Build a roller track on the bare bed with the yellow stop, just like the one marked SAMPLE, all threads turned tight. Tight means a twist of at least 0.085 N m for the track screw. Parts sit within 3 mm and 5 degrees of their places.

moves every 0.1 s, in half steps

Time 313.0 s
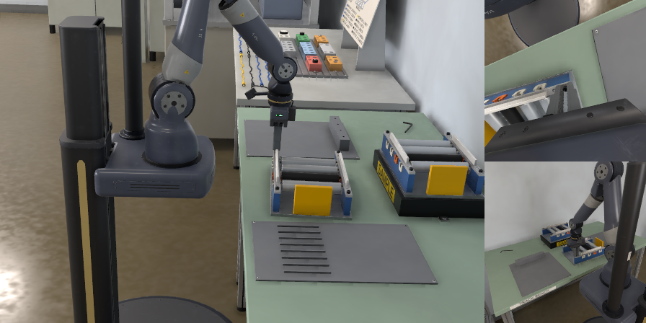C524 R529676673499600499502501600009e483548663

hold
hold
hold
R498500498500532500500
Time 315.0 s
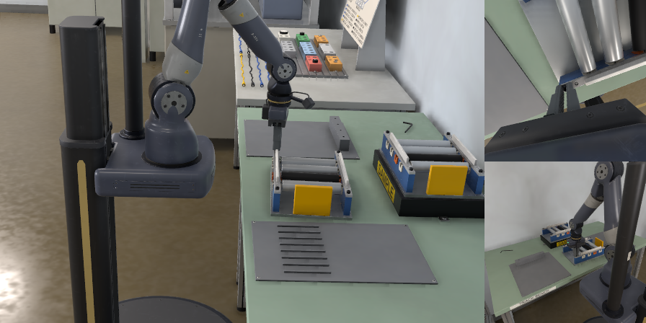C524 R529676673500600500476500403009e482548663

R497500496500618500500
R498500498500620500500
R498500498500618502500
R498500498500618502500
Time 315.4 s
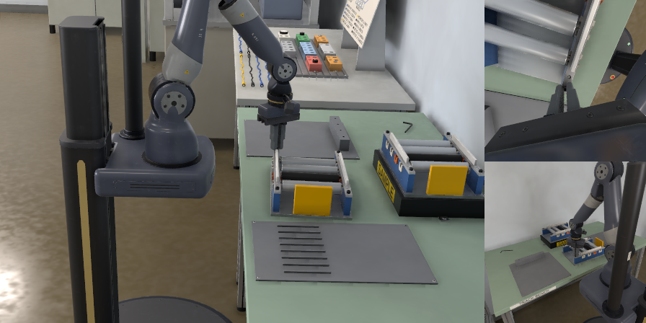C524 R529676673499600500410499457009e483548663

R498500498500616500500
R498500498500618500500
R498500498500616500500
R498500498500618500500
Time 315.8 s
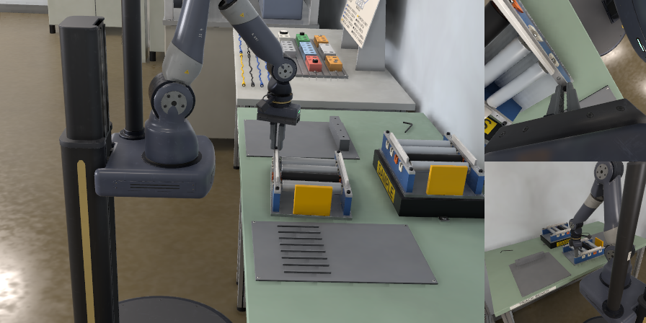C524 R529676673499600499409500541009e483548663

R498500498500614500500
R498500498500602500500
R498500498500574500510
R498500498500514500507
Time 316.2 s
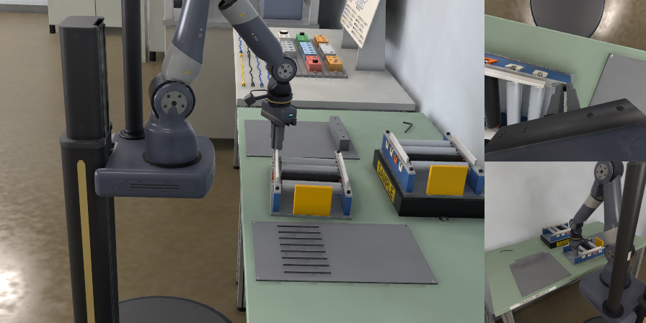C524 R529676673499600499451500587013e483548663

R498500498500452500500
R500498498500412500500
R500498498500392500500
R502498500500384500500
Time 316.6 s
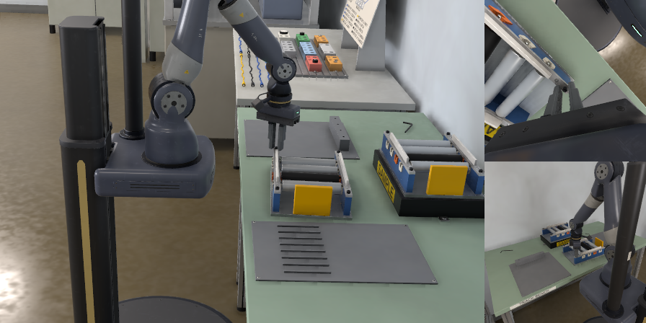C524 R529676673499600499408500538016e482548663

R500498500500382500500
R500500500500382500500
R500500498500384500500
R500500498500382500500
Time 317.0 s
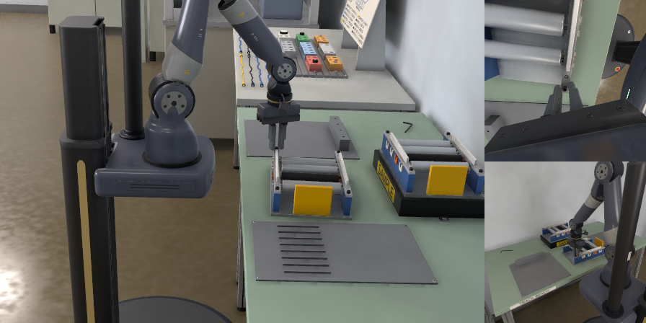C524 R529676673499600499412499453016e483548663

R500498498500382500500
R500498500500384500500
R500500500500384500500
R500500498500384500500
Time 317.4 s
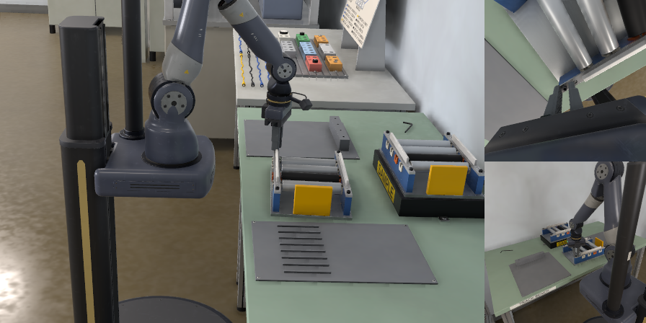C524 R529676673500600500479500402016e482548663

R498500498500384500500
R498500498500382500500
R500500500500384500500
R500498500500382500500
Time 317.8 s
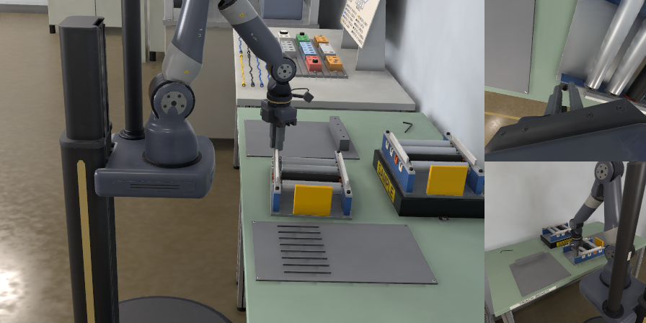C524 R529676673499600500562500422016e482548663

R500498498500382500500
R500500498500382500500
R500500498500382500500
R500500500500384500500
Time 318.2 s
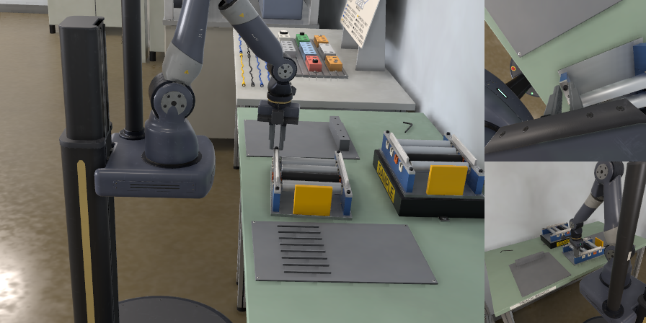C524 R529676673499600500600501498016e483548663

R500500500500384498500
R500500498500384498500
R498498498500384500500
R498498498500382500500
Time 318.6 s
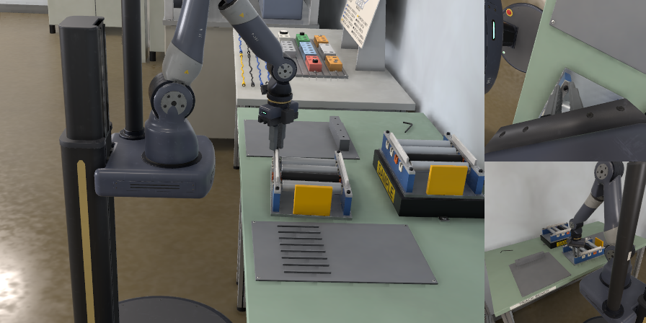C524 R529676673499600500566501575016e483548663

R500500500500386500500
R500500498500400500500
R500500498500420500484
R500498498500456500500
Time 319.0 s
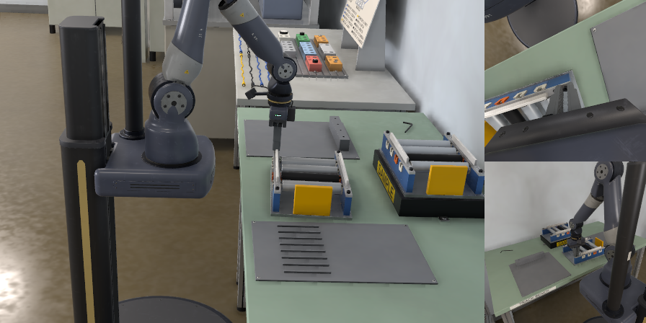C524 R529676673499600500504500600009e483548663

R500500500500484500500
hold
hold
hold
R500500498500532500500
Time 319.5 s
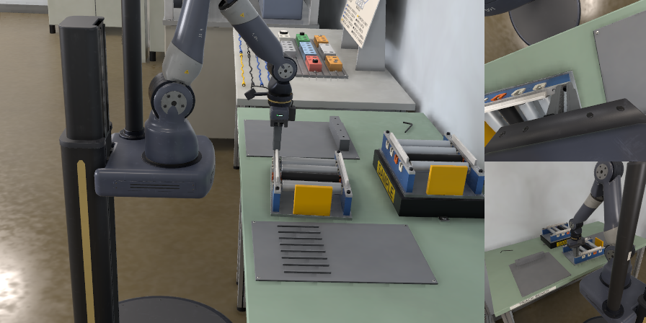C524 R529676673499600500501500600009e483548663

R500500498500566500500
R500500498500592500500
R500500498500608500500
R500500498500616500500
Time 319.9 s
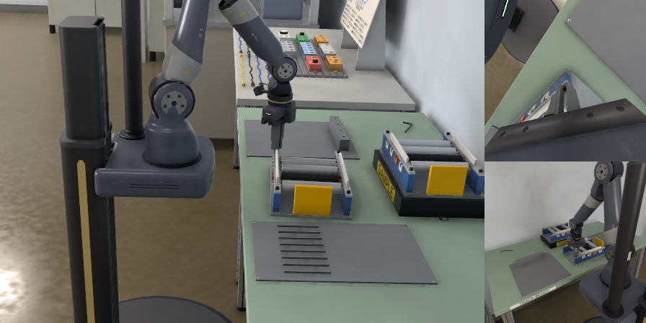C524 R529676673499600500561501579009e483548663

R500500498500618500500
R499500496500618500500
R497500496500618500500
R497500496500616500500
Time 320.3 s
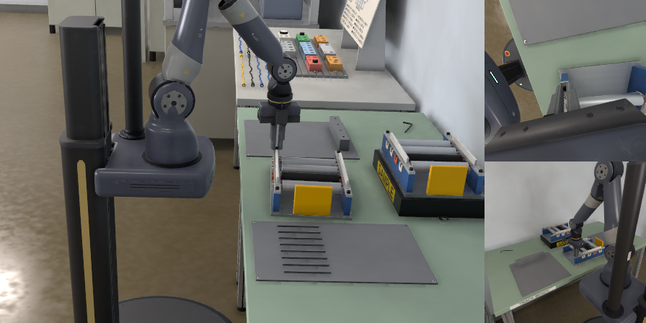C524 R529676673499600500600501504009e483548663

R497500496500616500500
R497500496500618500500
R497500496498618502500
R497500496500616502500
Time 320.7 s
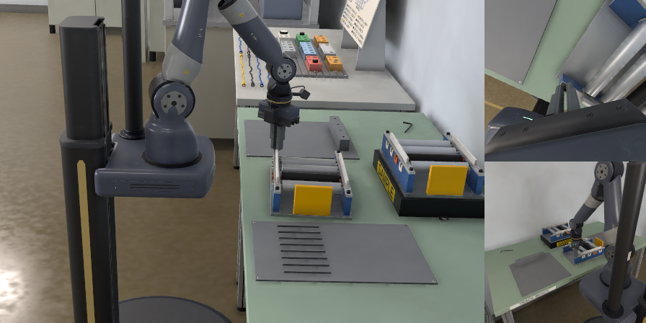C524 R529676673500600500567500426009e483548663

R497500496500618502500
R497500496500616500500
R497500496500618500500
R498500498500616502500
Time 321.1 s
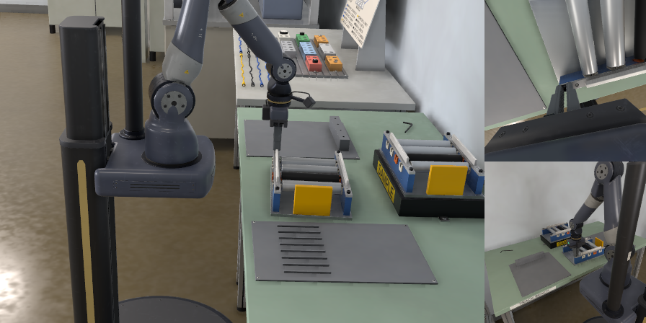C524 R529676673500600500486500401009e482548663

R498500498500618502500
R498500498500618500500
R498500498500616500500
R498500498500618500500
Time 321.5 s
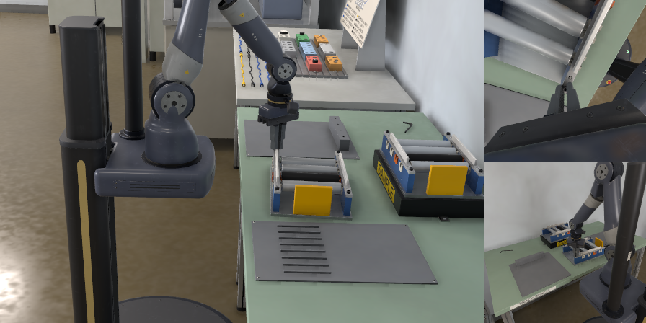C524 R529676673500600499415499447009e483548663

R498500498500618500500
R498500498500618500500
R498500498500616500500
R498500498500616500500
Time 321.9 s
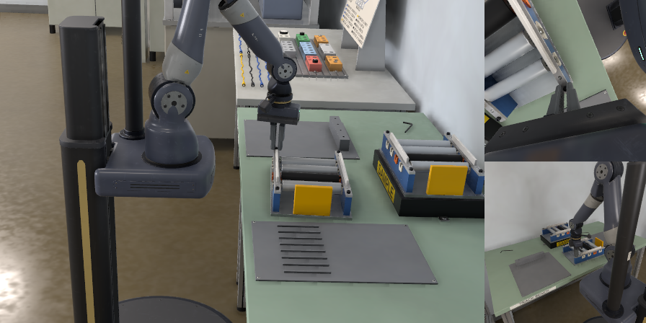C524 R529676673499600499405500532009e483548663

R498500498500614500500
R498500498500600500500
R498500498500574500510
R498500498500516500507
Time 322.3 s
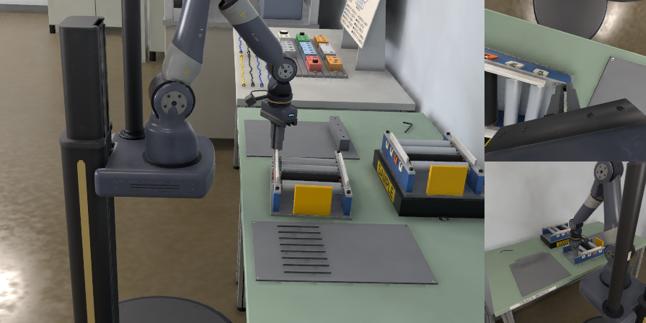C524 R529677673499600499450500586012e483548663

R500500498500454500500
R502498500500412500500
R500496500500392500500
R500494498502384500500
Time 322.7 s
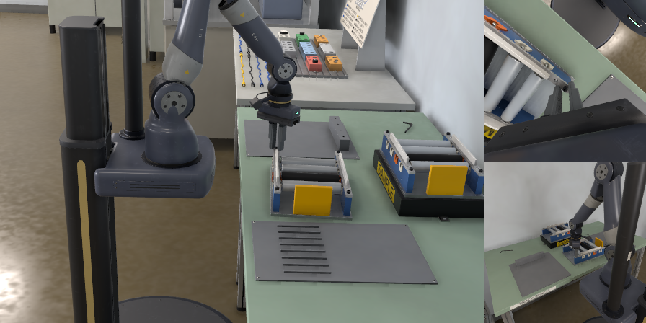C524 R529676673499600499412500548016e483548663

R500496498502382500500
R500498500500382500500
R500500500500384500500
R500500498500384500500
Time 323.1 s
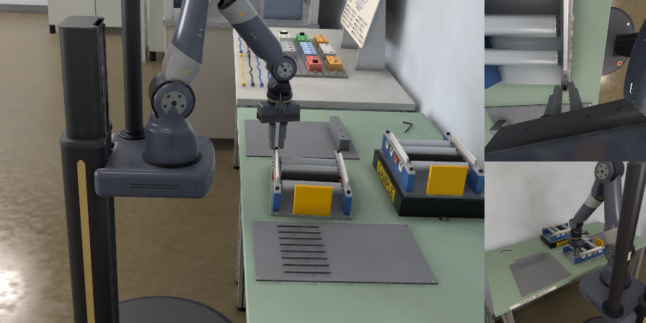C524 R529676673499600499407499463016e482548663

R500498498500384500500
R500498500500382500500
R500500500500384500500
R500500498500382500500
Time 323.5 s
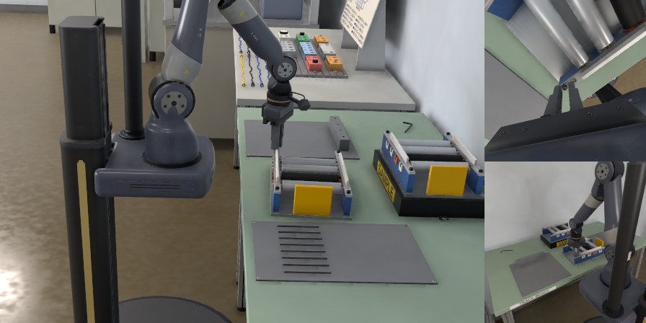C524 R529676673499600499469499405016e482548663

R498500498500382500500
R498500498500384500500
R500500500500382500500
R500498500500382500500
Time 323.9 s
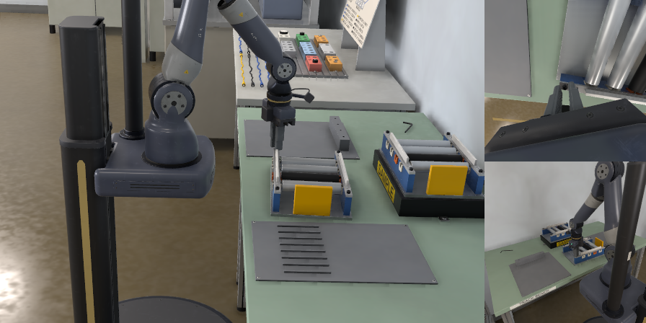C524 R529676673499600500553500415016e482548663

R500498498500382500500
R500500498500382500500
R500500500500384500500
R500500500500382500500
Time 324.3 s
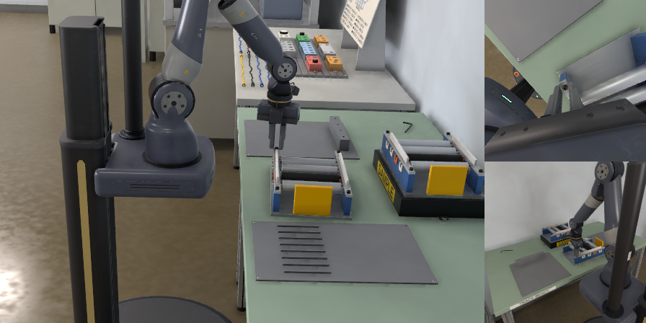C524 R529676673499600500599501487016e482548663

R500500498500382500500
R500500498500382500500
R498498498500382500500
R498498498500382500500
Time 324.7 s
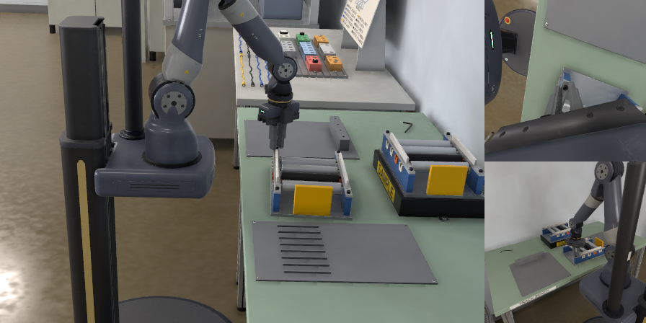C524 R529676673499600500574501568016e482548663

R500500498500386500500
R500500500502400500500
R500500500502420500484
R500500498500454500500
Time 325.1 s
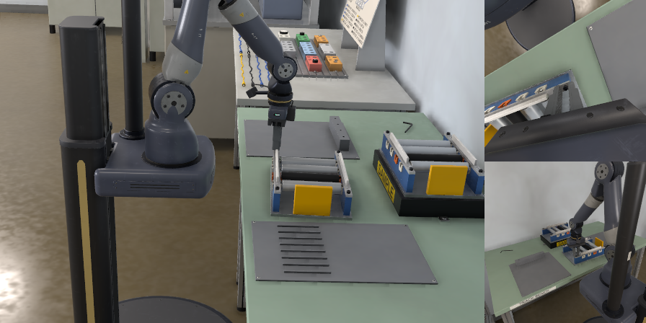C524 R529676673499600500509500600014e482548663

R500500498500484500500
hold
hold
hold
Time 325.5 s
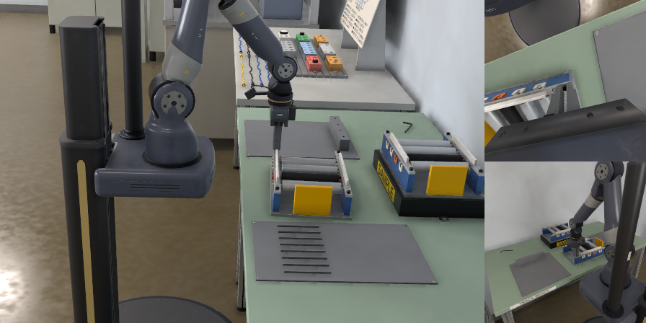C524 R529676673499600500501500600009e482548663

R500500498500532500500
R500500498500566500500
R500500498500592500500
R500500498500606500500
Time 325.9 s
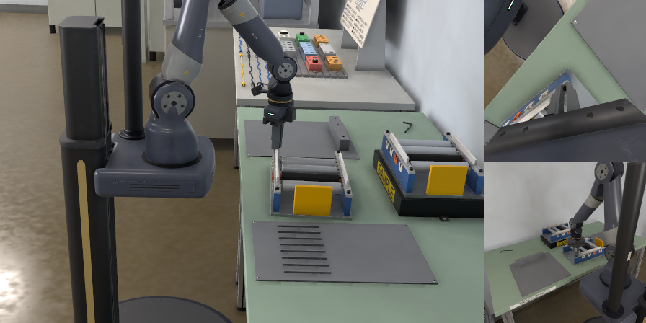C524 R529676673499600500551501586009e482548663

R500502498500612500500
R499502496500616500500
R499502496500614500500
R497504496498614500500
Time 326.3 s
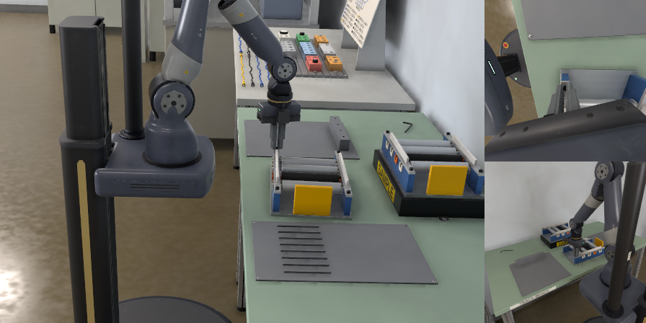C524 R529676673499600501598500518009e482548663

R497504496498616500500
R497504496500616500500
R497504496500614500500
R497504496500616502500
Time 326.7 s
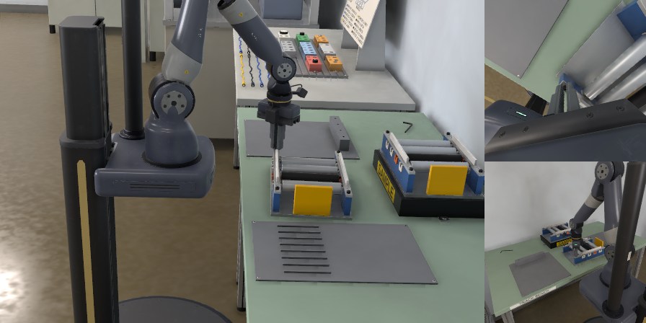C524 R529676673500600500577500436009e482548663

R497504496500614502500
R497504496500616502500
R497504496498616502500
R498504498500614502500
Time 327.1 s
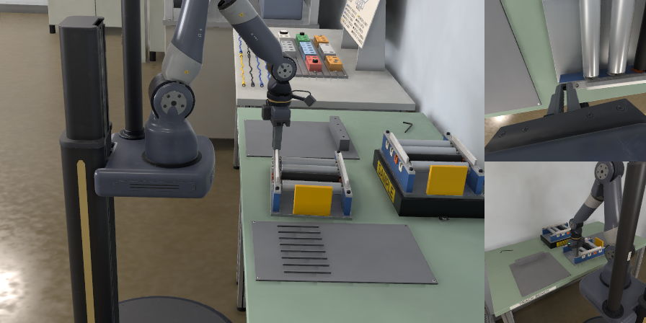C524 R529676673499600499502499400008e482548663

R500504498500614500500
R500504498500616500500
R499504496500616500500
R499504496500618500500
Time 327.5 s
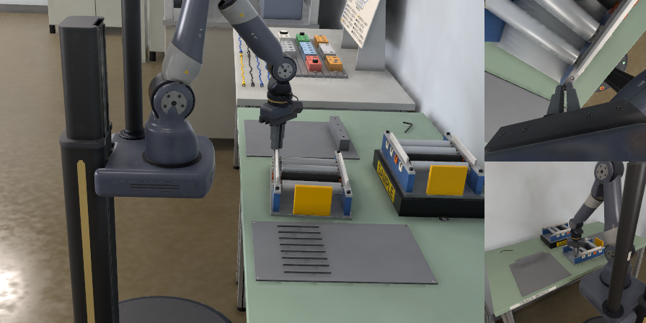C524 R529676673500600500426500433009e482548663

R497502496500618500500
R498502498500618500500
R498502498500616502500
R498502498500612502500
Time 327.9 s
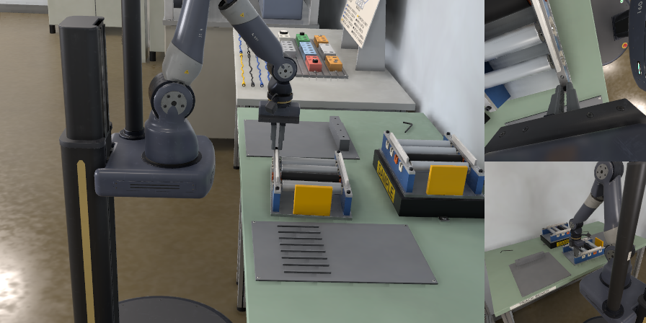C524 R529676673499600500401499513008e483548663

R498502498500600500500
R498502500500580500500
R498502500500546500500
hold
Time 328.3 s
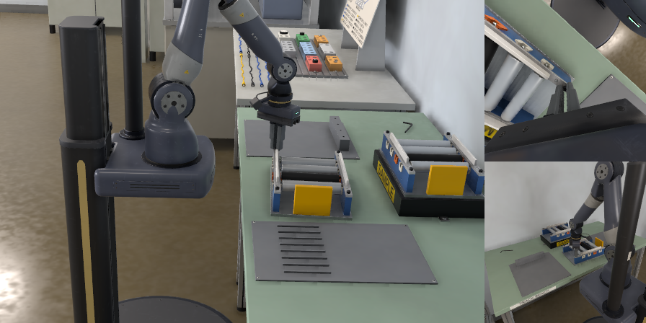C524 R529676673499600500418500557009e483548663

R498502498500502500500
hold
hold
R498500498
R498498498500500502510
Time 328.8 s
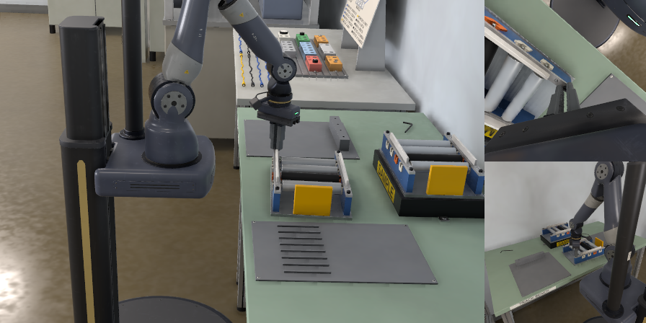C524 R529676673499600500418500558009e482548663

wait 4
R500500500
hold
hold
R500488498
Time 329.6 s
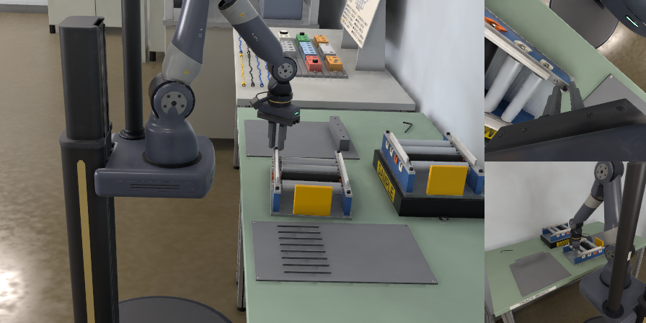C524 R529676673499600500418499558019e483548663

R500472498
R500448500
R500426500
R498408498
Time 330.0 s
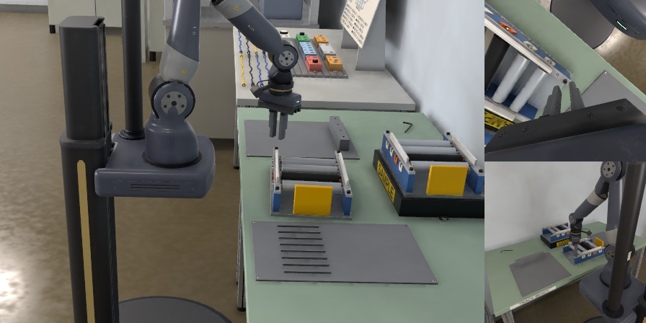C524 R529666673499600500418499558019e473546661

R498400498500498500500
R501398494500496500500
R503402485500492500540
R510416464500482500540
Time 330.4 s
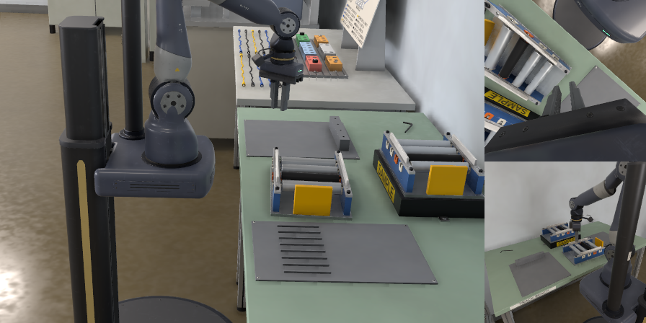C524 R529644671499600500416500555024e457544658

R514436445500470500536
R520460421498458502500
R524480406498448500500
R525496404498448500500
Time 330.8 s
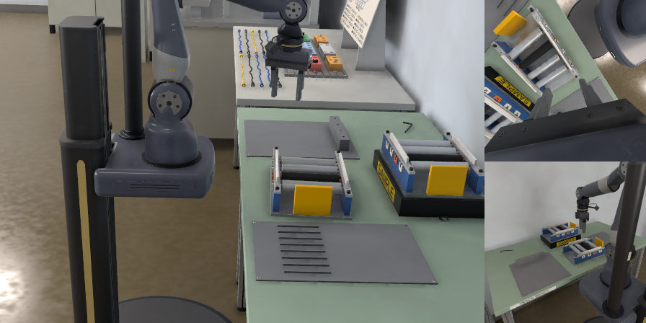C524 R533634656499600500404499528060e455544658

R521504413498452500500
R516518432500462500500
R512530453500474500500
R508532474498486500500
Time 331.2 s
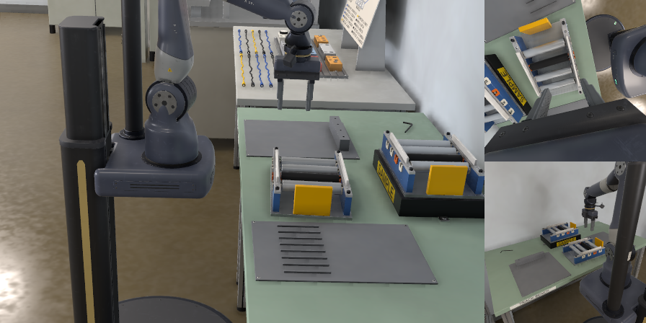C524 R536637641499600501400499500060e462544657

R502528489
R500516498
hold
hold
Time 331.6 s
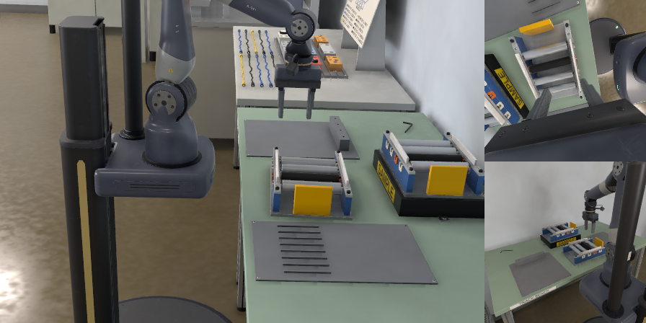C524 R537641640499600500400499498060e464545656

hold
hold
hold
hold
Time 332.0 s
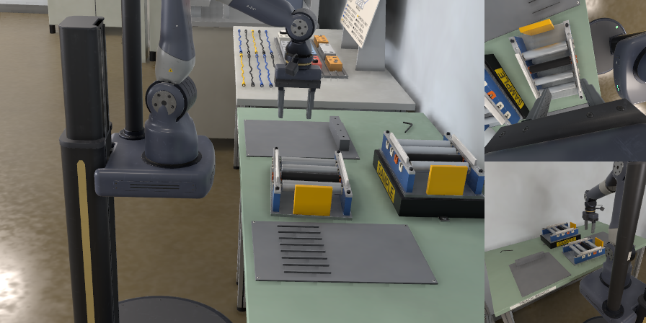C524 R537641640499600499400499498060e464545656

hold
hold
hold
hold
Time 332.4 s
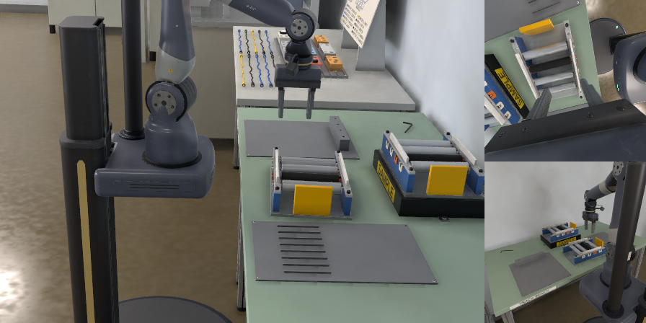C524 R537641640499600499400499498060e464545656

done
